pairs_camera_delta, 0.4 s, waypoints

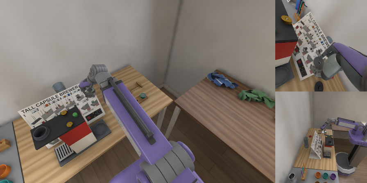R -298 17 809, 0 66 75, -95 -24 21, 22, tips 15 16 122, 15 74 123, 7 33 70, -8 29 64, -17 31 56. Base. Camera 894, 0 -66 -75

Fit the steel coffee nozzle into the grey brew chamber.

position x=-86 y=+26 z=-125 rotation rx=-0.2 ry=-10.9 rz=-11.5 grip=-16 thumb thumb_x=+0 thumb_y=+10 thumb_z=-1 index index_x=+1 index_y=-10 index_z=-1 middle middle_x=+0 middle_y=+0 middle_z=+0 ring ring_x=+0 ring_y=+0 ring_z=-1 little little_x=+1 little_y=+0 little_z=+1 | base forward=+0 left=+0 turn_left=+0.0
